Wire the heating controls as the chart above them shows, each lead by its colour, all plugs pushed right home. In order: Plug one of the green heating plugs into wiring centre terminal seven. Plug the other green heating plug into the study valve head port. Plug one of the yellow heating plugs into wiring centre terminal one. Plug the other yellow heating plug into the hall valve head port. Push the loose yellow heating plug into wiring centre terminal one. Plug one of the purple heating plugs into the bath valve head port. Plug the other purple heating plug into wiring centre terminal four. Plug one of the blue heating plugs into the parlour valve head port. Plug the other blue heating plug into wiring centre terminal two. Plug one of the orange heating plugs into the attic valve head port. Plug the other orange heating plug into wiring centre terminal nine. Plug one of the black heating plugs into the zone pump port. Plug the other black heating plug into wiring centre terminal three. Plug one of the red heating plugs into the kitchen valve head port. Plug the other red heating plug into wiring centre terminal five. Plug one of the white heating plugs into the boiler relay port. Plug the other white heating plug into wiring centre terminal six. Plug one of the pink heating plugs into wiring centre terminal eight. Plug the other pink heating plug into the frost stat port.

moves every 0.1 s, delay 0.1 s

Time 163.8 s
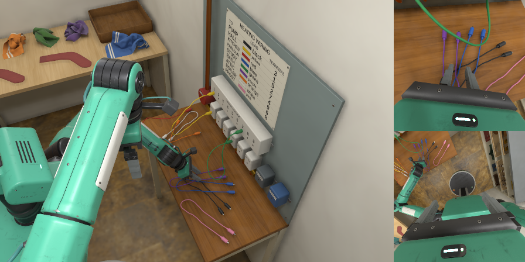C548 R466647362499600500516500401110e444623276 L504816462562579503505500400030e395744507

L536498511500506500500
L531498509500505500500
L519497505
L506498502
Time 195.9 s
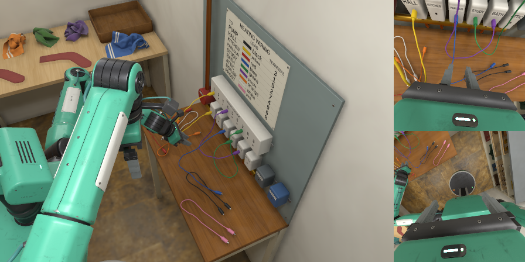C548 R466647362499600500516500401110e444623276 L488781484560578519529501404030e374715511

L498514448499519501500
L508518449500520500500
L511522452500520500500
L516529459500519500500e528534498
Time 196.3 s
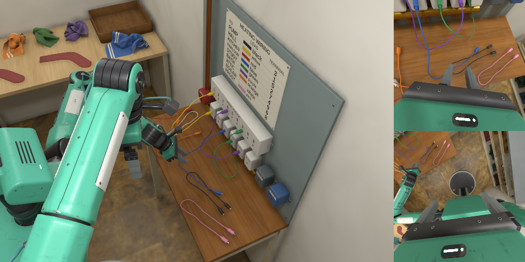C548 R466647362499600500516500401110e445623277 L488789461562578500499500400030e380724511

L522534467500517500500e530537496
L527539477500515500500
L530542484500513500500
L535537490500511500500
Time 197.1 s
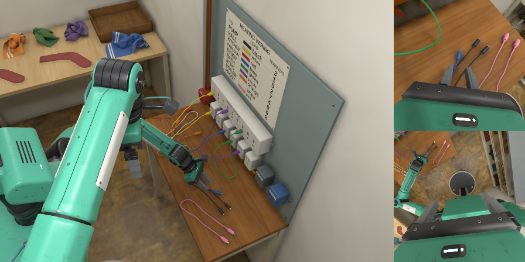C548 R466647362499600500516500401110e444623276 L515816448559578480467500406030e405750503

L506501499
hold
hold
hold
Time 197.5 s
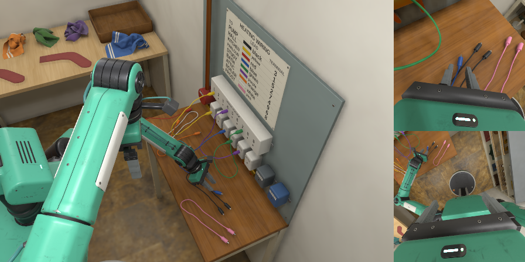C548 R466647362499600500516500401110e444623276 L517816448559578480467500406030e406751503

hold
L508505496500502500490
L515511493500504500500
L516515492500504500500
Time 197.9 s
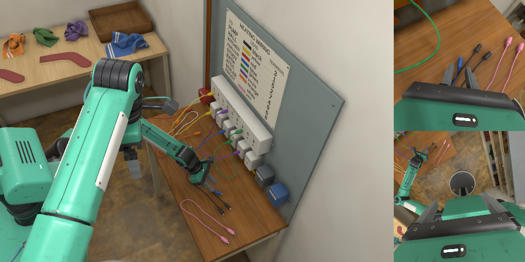C548 R466647362499600500516500401110e444623276 L519818448558578478465500406021e407751502

L511515494500503500500
L506514496
L503512498
L500507498
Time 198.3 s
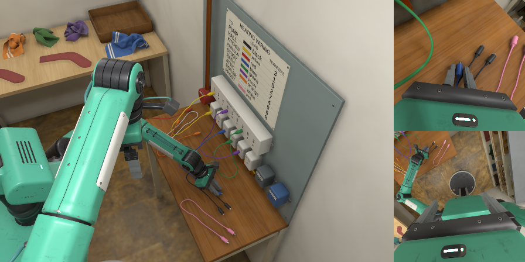C548 R466647362499600500516500401110e444623277 L524825446557578476462500408020e412756499

hold
L499504499501500500480
hold
hold
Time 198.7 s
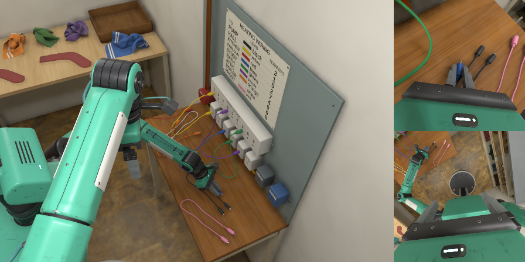C548 R466647362499600500516500401110e444623277 L524825445558578476462500408014e412757499

hold
hold
hold
L495488502501498500500e498492504
L489472504501495500500
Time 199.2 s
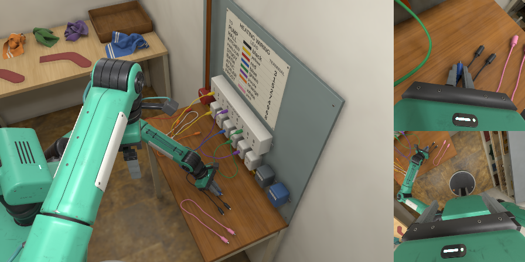C548 R466647362499600500516500401110e444623277 L524824445558578476462500408014e412757499

L479461506500493499500
L467460508500490500500
L460461511500489500500
L458463512500488500500
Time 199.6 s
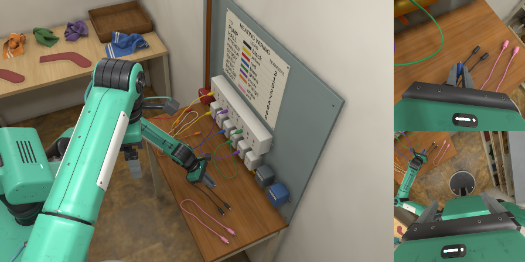C548 R466647362499600500516500401110e444622277 L514810449560578484473500404014e404749504

L458465513500488500500
L460464514500488500500
L463462518500487500500
L467461522500486500500
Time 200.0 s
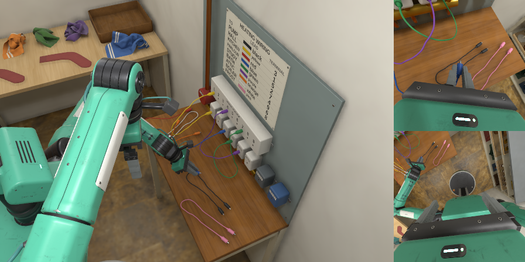C548 R466647362499600500516500401110e444622276 L497795455563578494490500400014e389735509

L472459526500486500500
L477458529500486500500
L480458531500485500500
L483459532500485500500
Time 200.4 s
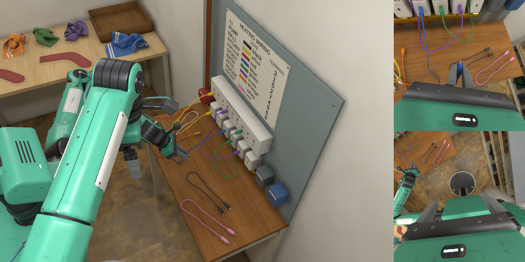C548 R466647362499600500516500401110e444622276 L485778466562578507511500401014e376717511

L487459536500486500500
L492462539500487500500e479479494
L502468543500489500500
L512475546500491500500
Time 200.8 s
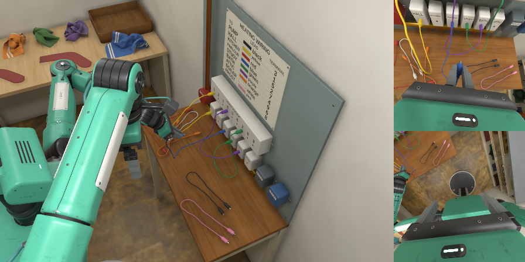C548 R466647362499600500516500401110e445623276 L481762482560578519531500405014e365704509

L522482547500493500500
L528486547501495500500
L531490544501496500500
L532491542501497500500
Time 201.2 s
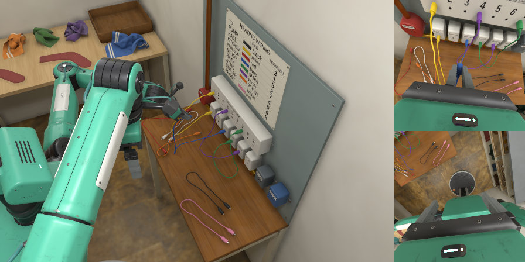C548 R466647362499600500516500401110e445623276 L493755505557578524539500408014e370710510

L535494537501498499500
L536498531501498499500
L535501524
L531501518
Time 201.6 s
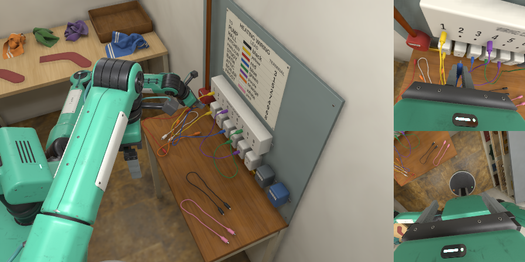C548 R466647362499600500516500401110e444623276 L508754519557578526542500409014e384722511

L519500510
hold
hold
hold
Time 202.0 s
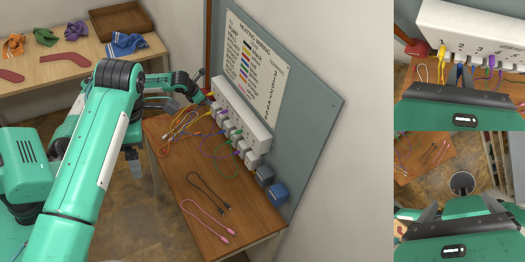C548 R466647362499600500516500401110e444623276 L513754522557578527542500409014e389726511

hold
hold
hold
hold
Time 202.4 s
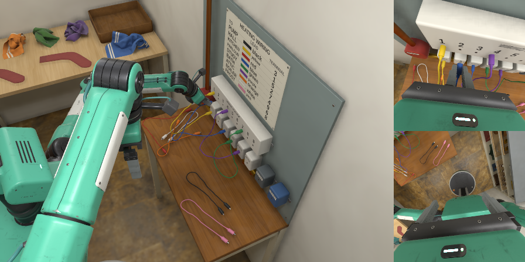C548 R466647362499600500516500401110e444623276 L513755522557578527542500409014e389726511

hold
L504497503
L509497507
L512498509
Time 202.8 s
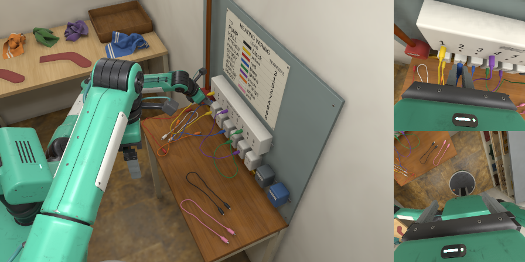C548 R466647362499600500516500401110e444623276 L515754523557578527542500409014e392727511

L511498508500500500500
L509498505
L507497503
L506497502
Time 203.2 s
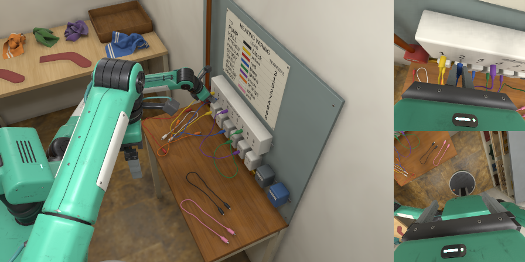C548 R466647362499600500516500401110e444623276 L519754526557578526542500409014e396730510

L507498502
L509498503
L510498504
L509500504502500496500
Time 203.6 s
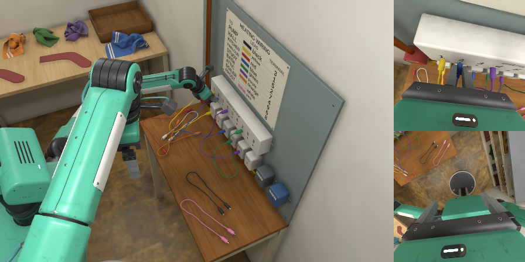C548 R465647362499600500516500401110e444623276 L521754527556579526542500409013e400731509

L506501503503500494500
L506501503503500494500
hold
hold
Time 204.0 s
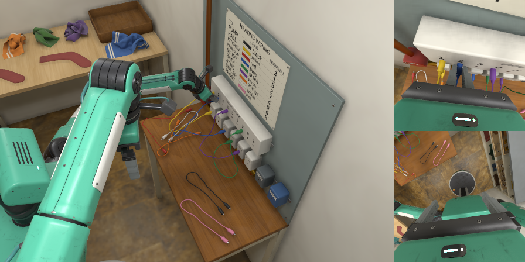C548 R465647361500600500516501401110e445623277 L521754527559576527542500409013e398731509

hold
L504500501500500499500
L502500500500500501500
L500499499499500502500
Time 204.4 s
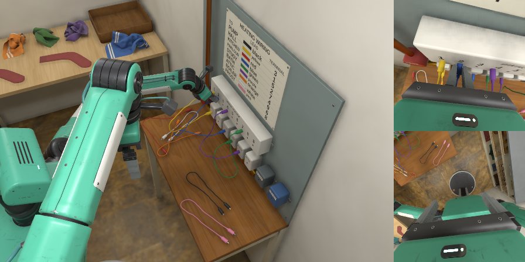C548 R466647362499600500516500401110e445623277 L521754527558577527542500409013e399731509

L498499498499500502500
L498499498
hold
hold
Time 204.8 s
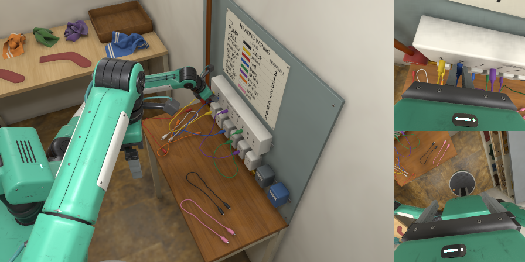C548 R466647362499600500516500401110e445623276 L521754527556578526542500409013e399731509

hold
hold
L499499498
L500499499500500501517
hold
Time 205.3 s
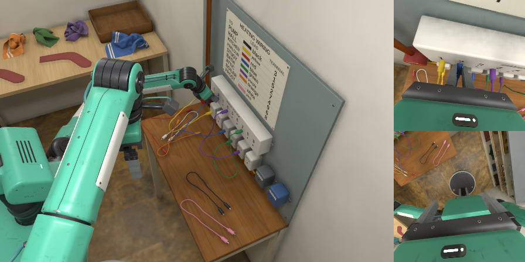C548 R466647362499600500516500401110e444623276 L521754527556578526542500409015e399731509

hold
hold
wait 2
L486490494
L472483490500499499500
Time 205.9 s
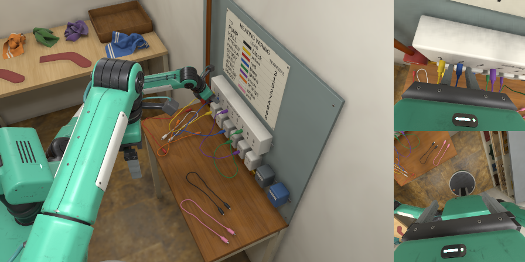C548 R466647362499600500516500401110e444623276 L520754527556579526542500409030e398730510

L459479494500496499500
L452481500500494500500
L449484508500492500500
L450487513500491500500
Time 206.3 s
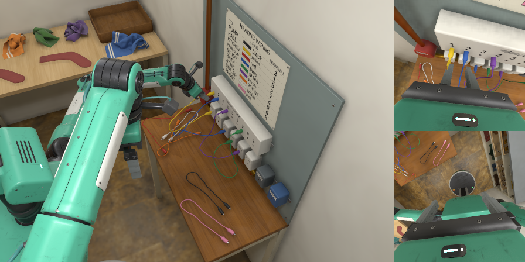C548 R466647362499600500516500401110e444623276 L503746526555578530547500412030e379718511

L451493517499489500500
L453501521499488500500e461466491
L457510525500486500500e469475491
L460517529500486500500
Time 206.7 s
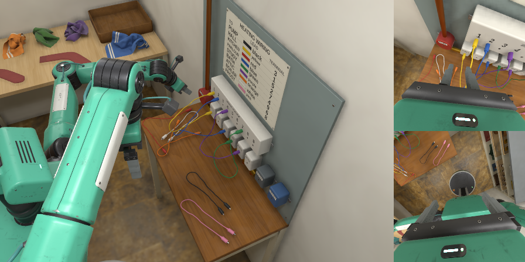C548 R466647362499600500516500401110e444623276 L484746534549578538561500421030e362703508

L464523529500486501500
L466528528500486501500
L472536521500487500500
L478542515500488500500
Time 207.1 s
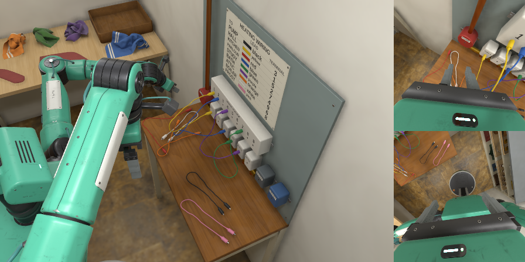C548 R466647362499600500516500401110e445623276 L471755545541579546574500433030e357697505

L486548507501490500500
L492551501501492500500
L496553497500493500500
L497552497500493500500
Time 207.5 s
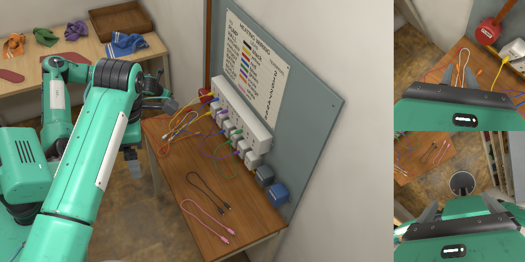C548 R466647362499600500516500401110e445623276 L464777549534578552584500446030e361701507

L499552497500494500500
L501550498500495500500
L505548501500496500500
L509543504501496500500
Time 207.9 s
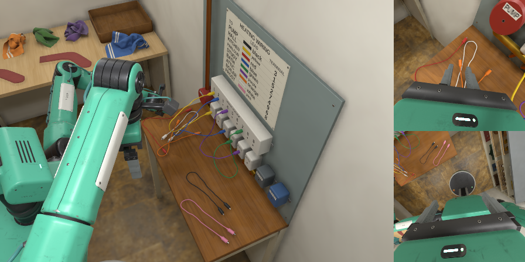C548 R466647362499600500516500401110e444623276 L465800549529579554588499453030e370711510

L510538505500497500500
L510531505500498500500
L506517503
hold
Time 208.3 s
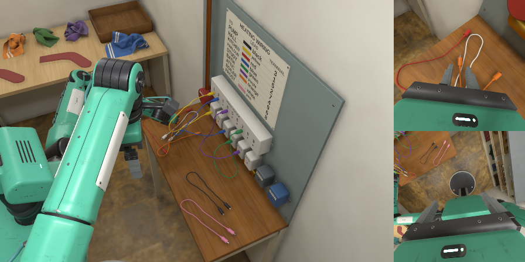C548 R466647362499600500516500401110e444623276 L469815552527579555590500457030e377721511

L499498499
hold
hold
hold
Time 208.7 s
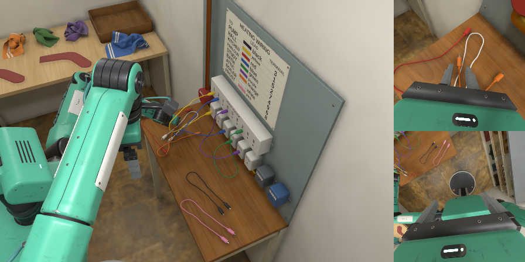C548 R466647362499600500516500401110e444623276 L469816552527579556590500457030e377721511

hold
hold
L502503505500495500489
L505509511500490500500
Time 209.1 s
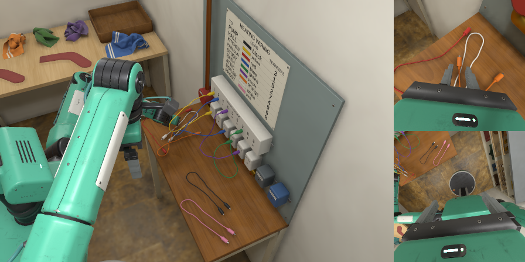C548 R466647362499600500516500401110e444623276 L469816552527579555590500457030e377721511

L507514513500490500500
L505514511500492500500
L502513507
L500511503
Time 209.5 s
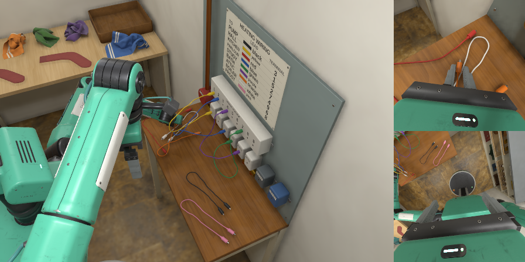C548 R466647362499600500516500401110e444623276 L472821557520579558595499468019e383729510

L499507500501500500500
hold
hold
hold
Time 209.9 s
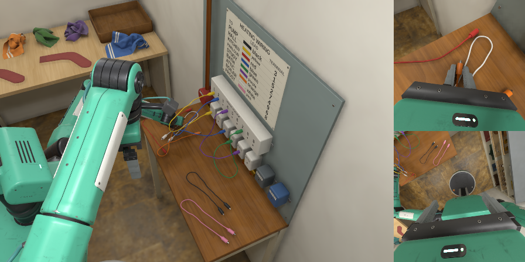C548 R466647362499600500516500401110e444623276 L472824558519578559595499470019e385731510

L499500499500500500481
hold
hold
hold
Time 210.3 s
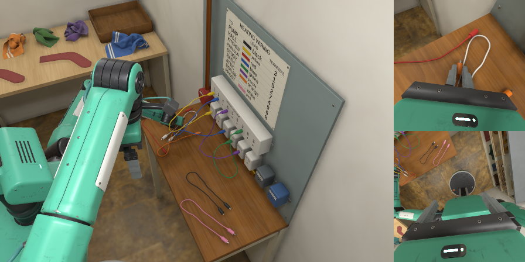C548 R466647362499600500516500401110e444623276 L472824558519578559595499470014e385731510

hold
hold
L498486498
L496471497
L494457494501503500500
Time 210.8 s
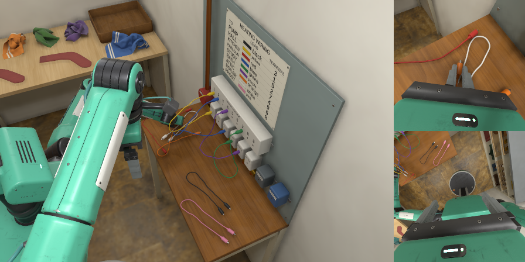C548 R466647362499600500516500401110e444623276 L472819558519579559595500470014e383728510

L492453489501506500500
L490451486500509500500
L489452485500510500500
L489453485500510500500
